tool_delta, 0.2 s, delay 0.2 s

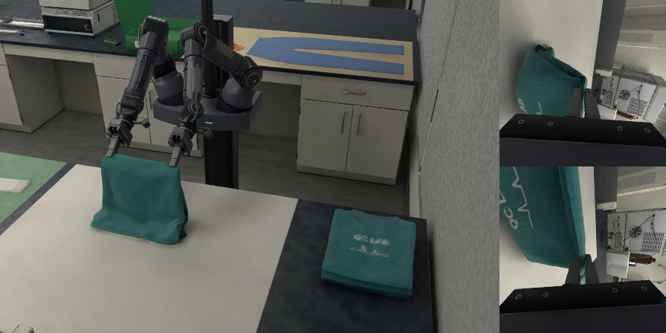R -483 902 1510, -22 49 -84, -13 -87 -48, 7. L -255 902 1448, -23 49 -84, -13 -87 -48, 6. Base. Camera 1128, 0 53 85, 100 0 0

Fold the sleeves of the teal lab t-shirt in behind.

R500445481500500500498 L500446482501501500499 B500500500
